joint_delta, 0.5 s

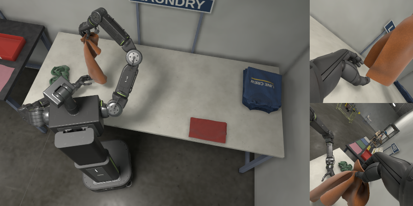R joints 128 34 -92 72 138 -81 -30, 501 -88 1362, 2 8 -100, 21 97 9, 0, tips 17 34 104, 13 49 106, 3 46 104, -11 41 102, -23 42 92. L joints 35 39 -72 97 29 13 106, 471 -23 937, -12 -99 -3, -99 12 0, 40, tips 12 -13 105, 18 -66 105, 3 -66 106, -11 -67 102, -23 -68 91. Torso joints 765. Base. Camera -549 -325 2467, 44 -9 -89, -15 -99 2

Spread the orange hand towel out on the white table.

R500500500500500500500499t499526486i503482492m501493497r500500500l500500500 L491480512504500478488501t500501500i500500500m500499500r500500500l500500500 B500500500
